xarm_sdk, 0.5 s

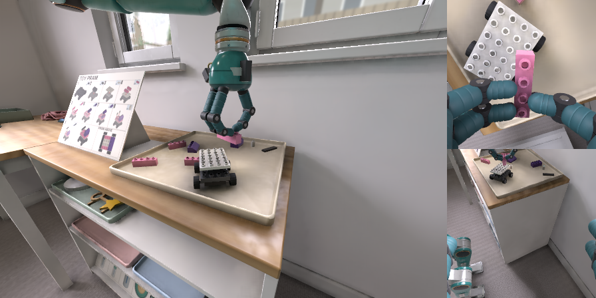R 364 -303 294, 22 82 -52, 97 -23 5, 126, tips 0 -75 146, 12 74 147, -12 74 147. L 424 235 121, 1 0 -100, 98 -22 1, 9, tips 0 15 130, 12 -12 131, -12 -12 131. Base. Head 38 22. Camera 172 57 211, 73 57 -37, 62 -79 0
right.set_servo_cartesian([364.0, -303.3, 294.1, 174.9, -58.4, 80.9])
right.set_gripper_position(850)
right.move_thumb(0.0, -74.9, 145.6)
right.move_index(11.5, 73.6, 146.7)
right.move_middle(-11.5, 73.6, 146.7)
left.set_servo_cartesian([424.2, 234.6, 121.4, 179.3, -0.4, 77.6])
left.set_gripper_position(63)
left.move_thumb(0.0, 14.5, 129.8)
left.move_index(11.5, -12.0, 130.7)
left.move_middle(-11.5, -12.0, 130.6)
base.move(0.0, 0.0, 0.0)
head.move(38.1, 22.0)

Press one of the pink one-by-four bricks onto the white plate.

right.set_servo_cartesian([364.0, -303.3, 294.2, 174.9, -58.4, 80.9])
left.set_servo_cartesian([415.6, 248.9, 102.0, 180.0, -0.2, 47.3])
left.set_gripper_position(0)
left.move_thumb(0.0, 3.5, 122.6)
left.move_index(11.5, -3.1, 125.7)
left.move_middle(-11.5, -3.2, 126.3)
base.move(-0.1, 0.1, 0.0)
